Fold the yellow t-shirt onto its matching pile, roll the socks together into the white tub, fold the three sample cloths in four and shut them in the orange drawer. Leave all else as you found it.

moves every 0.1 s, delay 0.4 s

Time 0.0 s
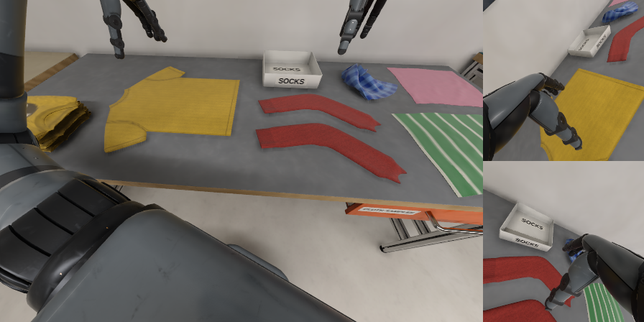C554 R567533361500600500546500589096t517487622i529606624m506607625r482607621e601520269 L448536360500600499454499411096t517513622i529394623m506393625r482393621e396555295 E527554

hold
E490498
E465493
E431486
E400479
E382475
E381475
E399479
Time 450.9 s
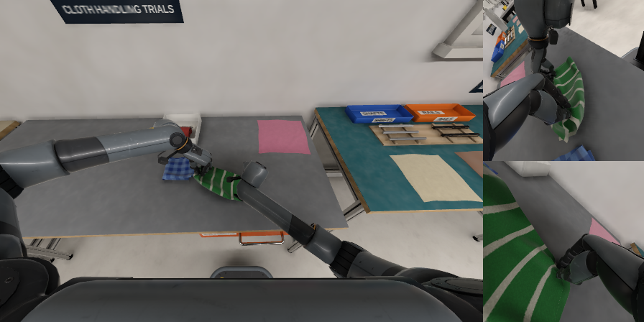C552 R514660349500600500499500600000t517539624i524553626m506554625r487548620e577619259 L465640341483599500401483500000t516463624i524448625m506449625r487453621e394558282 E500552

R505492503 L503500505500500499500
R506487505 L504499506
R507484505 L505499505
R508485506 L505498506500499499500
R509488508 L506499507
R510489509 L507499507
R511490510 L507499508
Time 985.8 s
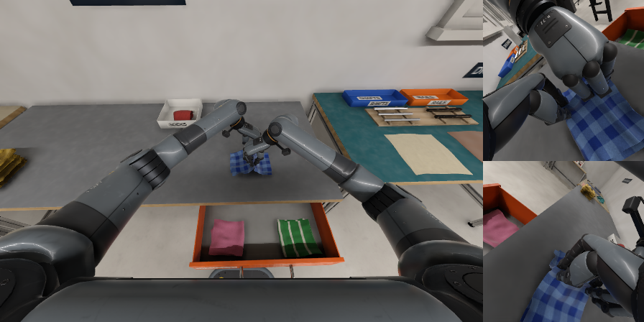C552 R518637353500600500400500500000t515535624i524549624m506551625r487548621e596593286 L518641375500600500400500500000t517464625i524448625m506448626r487452621e448581304 E500552

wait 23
R500498500 L500498500
R500493500e500493501 L500494500e500492501
R500486500e500485501 L500486500e500484501
R500479499e500479501 L499479500e500479501
R500474499e500477501 L500473499e499477501
R500473499e500477501 L500473500e499477501
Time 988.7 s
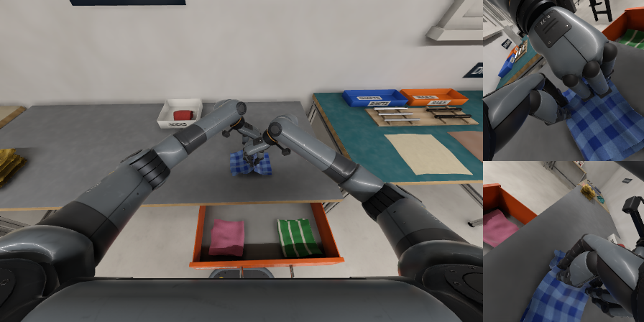C552 R518637353500600499400500500000t515535624i524549624m506551625r487548621e596593286 L518640375500600500400500500000t517464625i524448625m506448626r487452621e448581304 E500552

R500476500e500478501 L500476500e500478501
R500479500e500479501 L500479500e501479500
R500480500e499479500 L499480500e501479500
R500480499e499479500 L500479500e501478500
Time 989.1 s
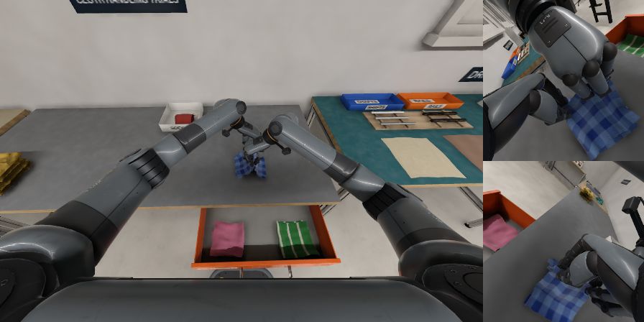C552 R518636353500600499400500500000t515535624i524549624m506551625r487548621e597592287 L518639375500600500400500500000t517464625i524448625m506448626r487452621e447581304 E500552

R500481499e499479500 L500481500e501478500
R500487499e499482500 L500487499e502482500
R500495500e499491500
hold
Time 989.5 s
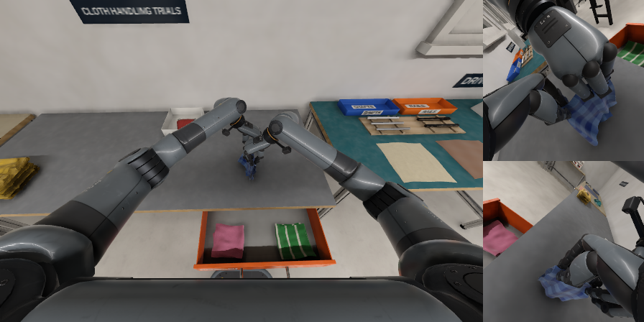C552 R518636353500600499400500500000t515535624i524549624m506551625r487548621e597592287 L518639375500600500400500500000t517464625i524448625m506448626r487452621e447581304 E500552

L500500501
hold
hold
hold
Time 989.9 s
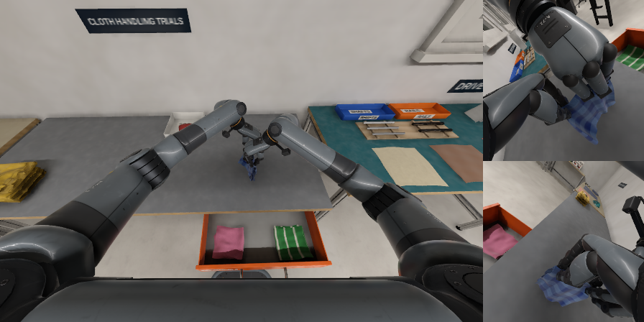C552 R518638353500600500400500500000t516535624i524549624m506551625r487548621e596593287 L518641375500600500400500500000t517464625i524448625m506448626r487452621e448581304 E500552

Re503494503
Re509483508
R500499500e513474511
R500499500500500500500e513470512
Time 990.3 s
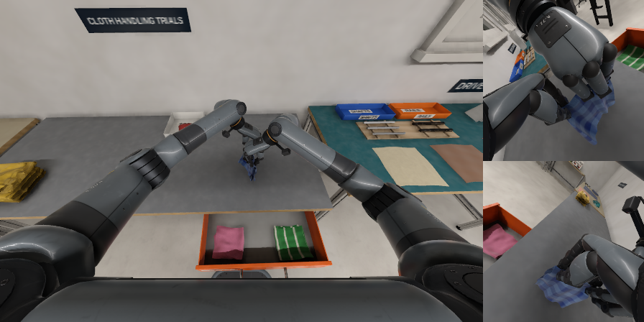C552 R518638353500600499400500500000t516535624i524549624m506551625r487548621e596592286 L518641375500600500400500500000t517464625i524448625m506448626r487452621e448581304 E500552

Re510469512
R500499499500500500500e508468512
Re505469511
R500499495 L499500495
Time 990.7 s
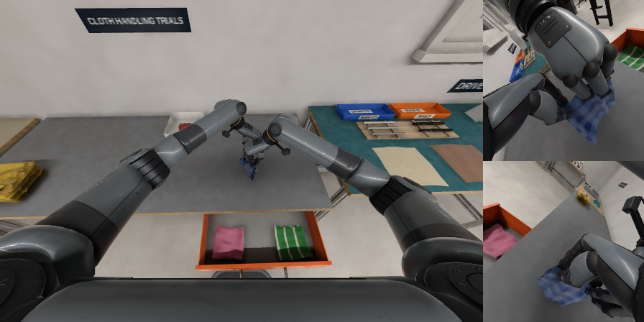C552 R518638353500600500400500500000t516535624i524549624m506551625r487548621e600586289 L518641375500600500400500500000t517464625i524448625m506448626r487452621e448581304 E500552

R500499489e507491498 L499499488500500501500
R499500483 L499499483
R498498480 L499498481
R499499478500500501500 L498499479500500501500
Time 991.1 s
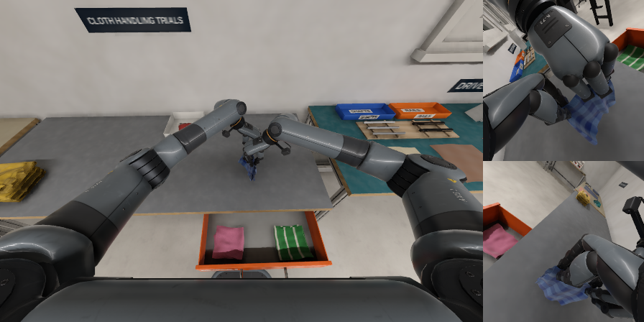C552 R518637353501600500400501499000t516535624i524549624m506551625r487548621e603572294 L518641375500600500400500500000t517464625i524448625m506448626r487452621e448581304 E500552

R499500477 L498499477
R498500475500500502500 L498500476500500501500
R497499474 L498500475500500502500
R497499473500500502500 L498499473
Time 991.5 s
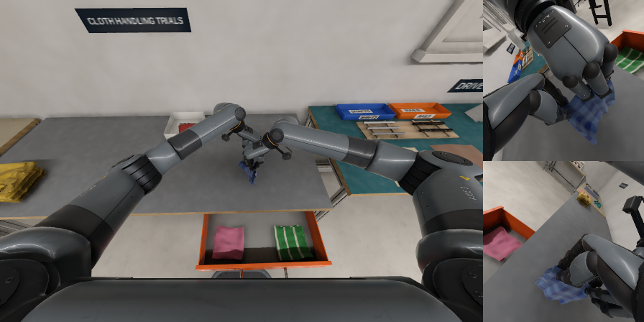C552 R518637347500600500400500499000t516535624i524549625m506551625r487548621e607570292 L517640369499600500400499500000t517464625i524448625m506448626r487452621e441584302 E500552

R497500472500500502500 L497499472500501502500
R497500471500500502500 L497500471500501503500
R497500470500500502500e511496489 L497501471499500503500
R496500470500500503500e511497488 L496501471499500503500
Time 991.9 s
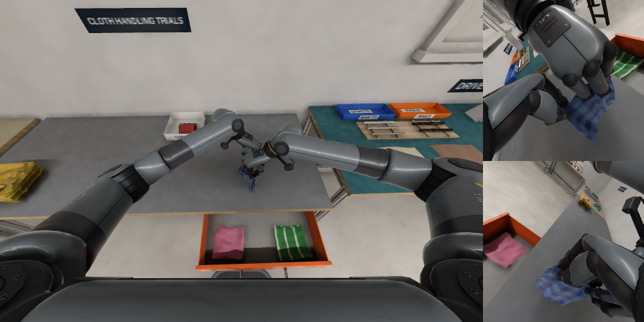C552 R517637337498600500400498499000t516535624i524549624m506551625r487548621e612570288 L516640358497600500400497500000t517464625i524448625m506448626r487452621e433588297 E500552

R496500469499500504500 L496500470500500504500
R495500469499500505500 L495501470500500505500
R495501469500500505500 L495501470500500505500
R495501469500500505500 L495501470500500505500
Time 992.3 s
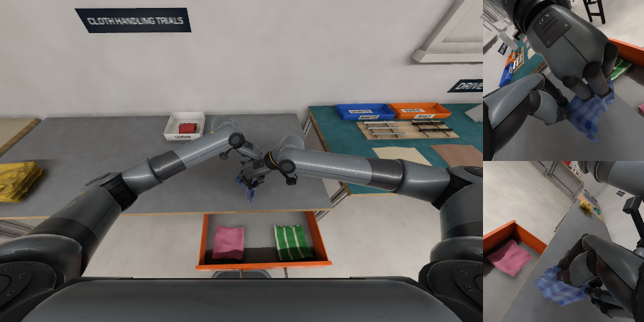C552 R515637324495600500400495500000t516535624i524549624m506551625r487548621e617569283 L515640346494600500400494500000t517464625i524448625m506448626r487452621e426591293 E500552

R495501469500500506500 L495501471499500506500
R495501470500500506500 L495501471499500506500
R495501472500500506500 L494501472500500506500
R495501473500500506500e507500487 L494502473500500506500
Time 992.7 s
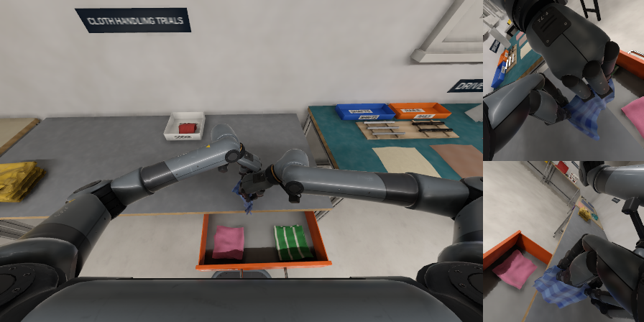C552 R513637311488599500401488500000t516535624i524549624m506551625r487548621e621570276 L513640333488599501401488500000t517464625i524448625m506448626r487452621e420592288 E500552

R495502474500500506500e504482503 L495502474500500506500
R495502477500501506500e499467519 L496502477500500506500
R496502479500500506500e499475515 L496502479499500506500
R497502479499499505500e501494501 L496502481499500506500
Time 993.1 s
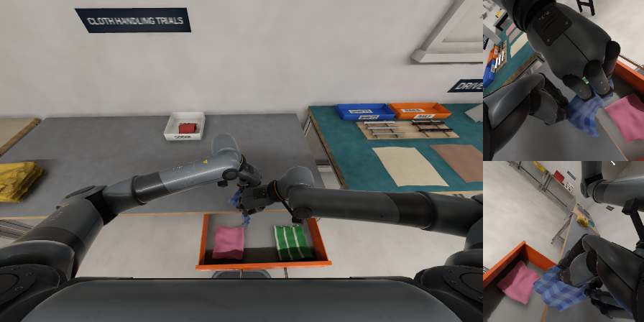C552 R511637298480598500402480500000t516535624i524549624m506551625r487548621e624573269 L511640320479598500402479500000t517464625i524448625m506448626r487452621e417593285 E500552

R497502479499500505500e504506491 L496502481500500506500
R497501480500500505500 L497501482500500505500
R497502482500500505500 L497501483500500505500
R497501489500500504500 L498501489
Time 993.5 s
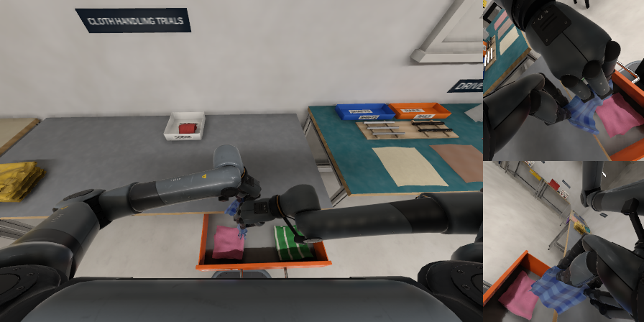C552 R508638288471596501404471500000t516535624i524549624m506551625r487548621e625563272 L508641310471596500404471500000t517464625i524448625m506448626r487452621e416594283 E500552

R499501495
hold
hold
hold
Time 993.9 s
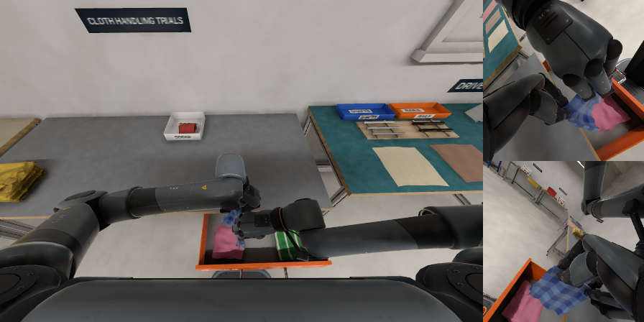C552 R507638280464593500407464500000t516535624i524549624m506551625r487548621e626567267 L506641302463593500407463500000t517464625i524448625m506448626r487452621e416595283 E500552

R500500500 L500500500
R500504500e499503502 L500505500e500502502
R500511500e500510502 L499512500e500509502
R500519500e500518501 L499518501e500518501
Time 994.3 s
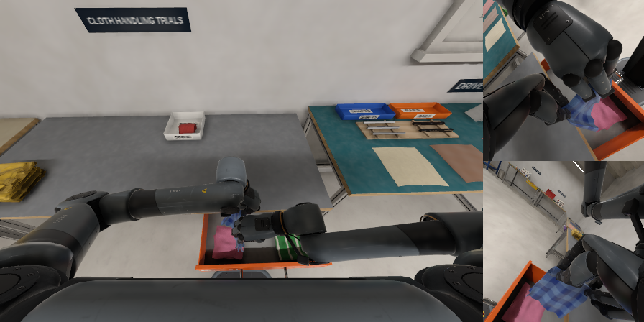C552 R506639278463593500407463500000t516535624i524549624m506551625r487548621e627568266 L506642300463593500407463500000t517464625i524448625m506448626r487452621e416595283 E500552

R500524500e500524500 L500523501e501522500
R500528500e499527499 L500528500e501524499
R500526499e499526499 L500527500e501523499
R500522499e500522499 L500522500e501522500
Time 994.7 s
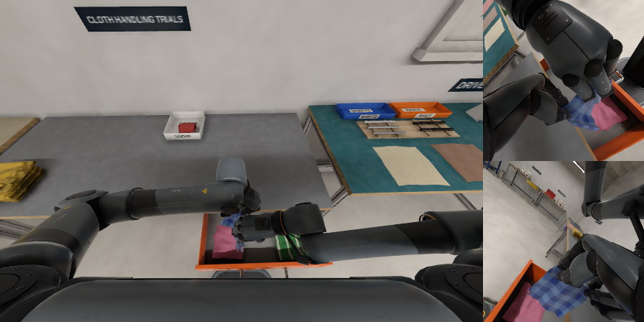C552 R506639279463593500407463500000t516535624i524549624m506551625r487548621e627568267 L506642301463593500407463500000t517464625i524448625m506448626r487452621e415594283 E500552

R500520500e500521499 L500520500e501521501
R500521500e500521499 L500521500e501521500
R500520499e500520499 L500520500e501520500
R500519499e500519500 L500519500e501519501
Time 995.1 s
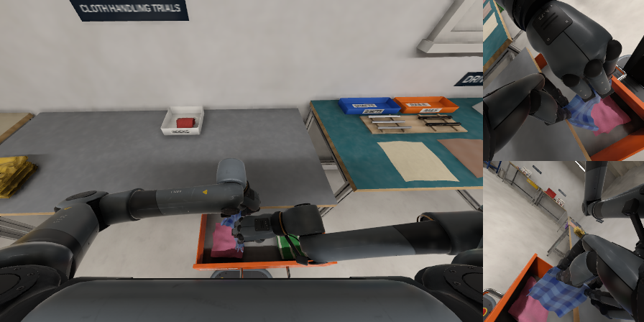C552 R506641279463593500407463500000t516535624i524549624m506551625r487548621e626569266 L506643301462593500407462500000t517464625i524448625m506448626r487452621e415595283 E500552

R500519500e501519500 L500519500e500520501
R501520500e501521499 L499520500e500521501
R500518500e501520499 L499518500e501521501
R500512500e501515500 L500512500e501517502
